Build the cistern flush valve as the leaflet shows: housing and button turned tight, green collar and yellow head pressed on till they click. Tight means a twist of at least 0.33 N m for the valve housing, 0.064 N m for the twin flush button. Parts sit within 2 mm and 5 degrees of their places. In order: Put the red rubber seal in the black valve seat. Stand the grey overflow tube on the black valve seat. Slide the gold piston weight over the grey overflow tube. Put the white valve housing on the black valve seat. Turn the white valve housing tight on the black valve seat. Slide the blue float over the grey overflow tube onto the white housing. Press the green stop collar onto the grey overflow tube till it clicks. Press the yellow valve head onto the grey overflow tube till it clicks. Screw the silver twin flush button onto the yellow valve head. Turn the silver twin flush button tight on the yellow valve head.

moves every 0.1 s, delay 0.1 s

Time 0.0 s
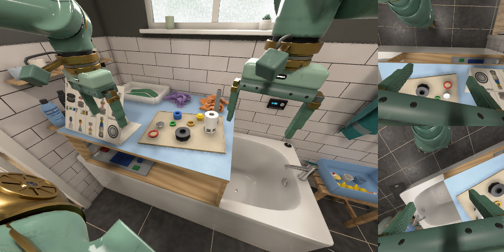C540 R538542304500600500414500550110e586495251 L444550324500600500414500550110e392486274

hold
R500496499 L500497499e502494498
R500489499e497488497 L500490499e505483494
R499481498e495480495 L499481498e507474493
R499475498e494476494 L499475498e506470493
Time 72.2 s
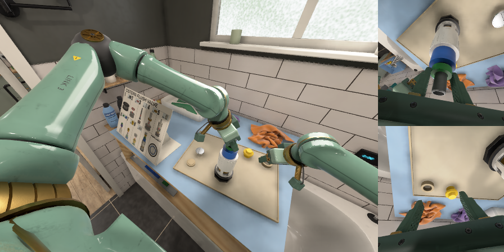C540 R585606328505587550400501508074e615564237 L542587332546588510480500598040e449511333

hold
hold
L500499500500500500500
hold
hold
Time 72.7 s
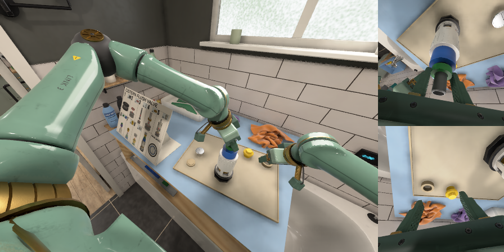C540 R585606328505587550400501508074e615564236 L542587332546588509480500598040e449511332

hold
hold
L500500499500500500522
hold
hold
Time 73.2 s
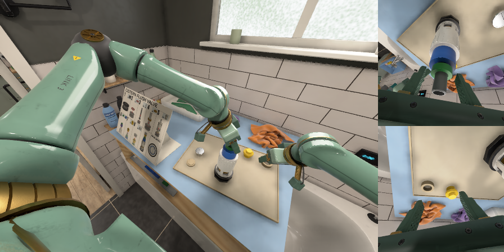C540 R585606328505587550400501508074e615564236 L542587332546588509480500598062e449511332

L499499500
hold
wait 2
R497503511 L486494496
R494506523500501501500 L473488494
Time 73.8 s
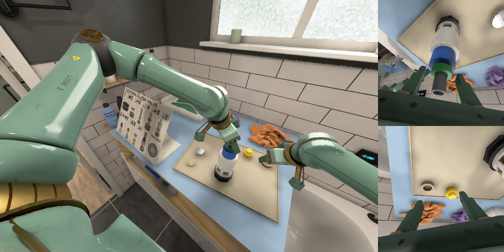C540 R585606328505587550400501508074e615564236 L541587332546588509480500598062e449511332

R490507534 L469489496500500502500
R489506540500501500500 L473496501500499504500
R490508541 L477510512499497507500
R491511539501502500500 L479523523497496510511
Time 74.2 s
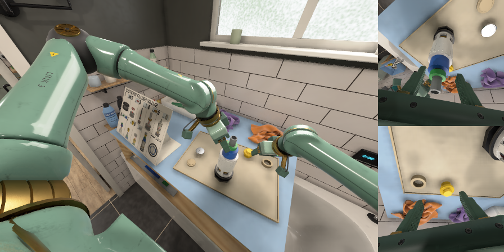C540 R582609341505587549400500509074e607565247 L531583331544589510479499598062e438509331

R493515531 L481534532496495512500
R496516520 L483540537496494513500e512524510
R500511509 L485542537496494514500e516526510
L487543536496494514500
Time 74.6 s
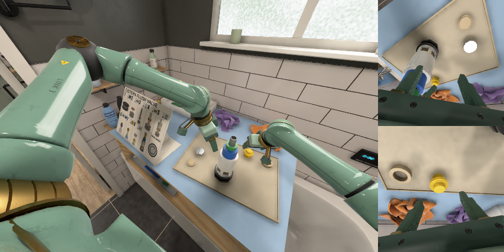C540 R579615354505587549401500511074e595566257 L522596343529595508472501596073e440516333

L488543534496494513500
R500499499 L488544532496494513500e526531506
L490541526496495512500e524534504
L493535517497495509500e521529502
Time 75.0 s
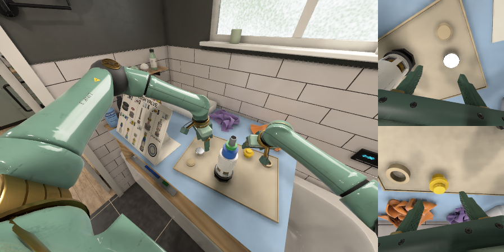C540 R579616355506587550401500511074e594567257 L517614358509600503464501593073e449528337

L497521507499497505500e513518501
L500507502e506506500
hold
hold
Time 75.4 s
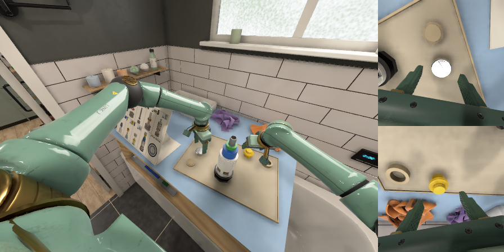C540 R579616355506587550401500511074e594567257 L515624362500600499460500592073e455536337

hold
hold
R501514504
R502528508
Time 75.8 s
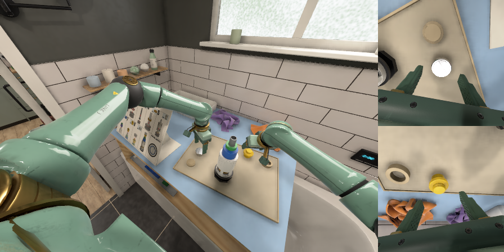C540 R579617355506587550401500511074e594567257 L515624362500600500460500592073e456536337

R502533509
R502527508
R501518504
R500509502
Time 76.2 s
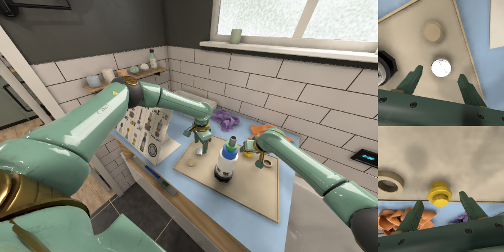C540 R580629358506587549401500511074e587571260 L515624362500600500460500592073e456536337

R500503501
hold
hold
R499500499500500500460
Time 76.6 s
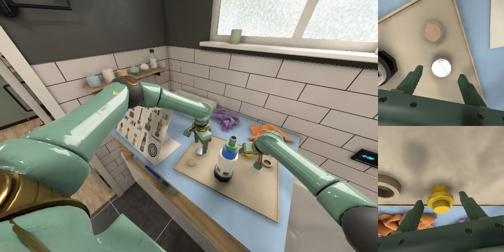C540 R580631359506587550401500511074e585571261 L515624363500600500460500592073e456536337

R500500499500500500460
R500500500500500500460
R500500500500500500490
R500500500500500500490
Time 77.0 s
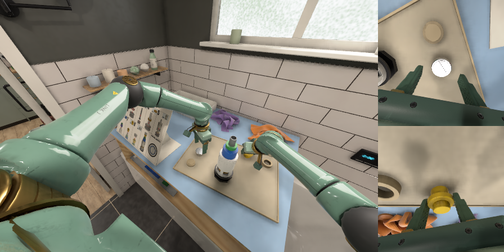C540 R580631359506587550401500511049e585571261 L515624363500600500460500592073e456536337

R500500500500500500490
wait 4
R500491500
R500481500
R499467499
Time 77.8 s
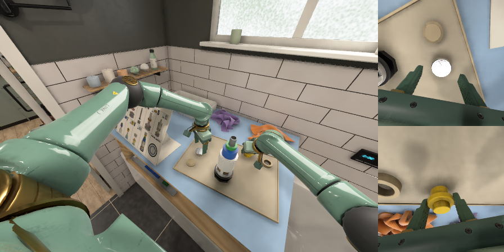C540 R580629359506587550401500511049e586571261 L515624362500600500460500592073e456536337

R498456498
R496449497e515478500
R494448496e514476501
R491449494e512477501
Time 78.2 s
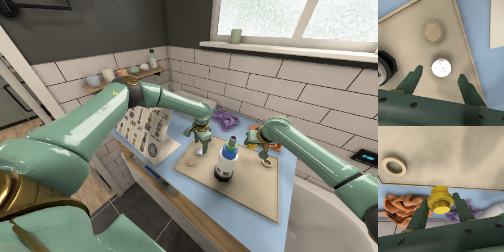C540 R579611358506586550401500511049e591565260 L515624363500600500460500592073e456536337

R489450492e509478501
R484451488500501500500
R480453485
R475457482
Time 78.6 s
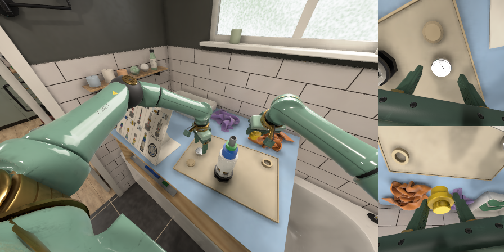C540 R573590354506586550401500512049e596555260 L515624362500600500460500592073e455536337

R471462480
R467466477
R465469474
R463473473
